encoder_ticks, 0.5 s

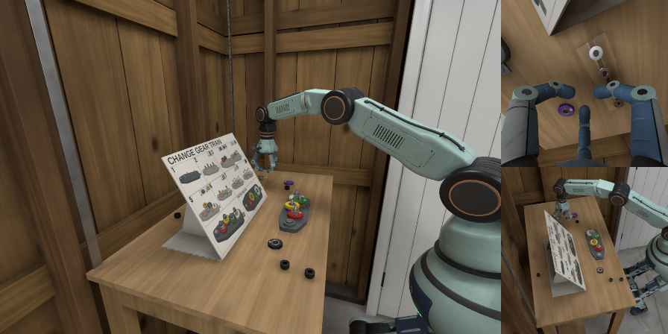R joints 32 47 46 7 77 18, 547 -346 80, 0 1 -100, 63 -78 0, 30, tips 0 -24 132, 20 11 133, -20 12 133. Torso joints 155. Base. Camera 274 620 404, 33 -90 -29, -94 -34 -2
2418,2588,2572,2124,2925,2248,30,0,-24,132,20,11,133,-20,12,133,155,0,0,2048

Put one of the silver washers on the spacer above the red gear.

2419,2588,2572,2124,2924,2245,31,0,-23,132,19,11,132,-20,11,132,155,17,-29,2048
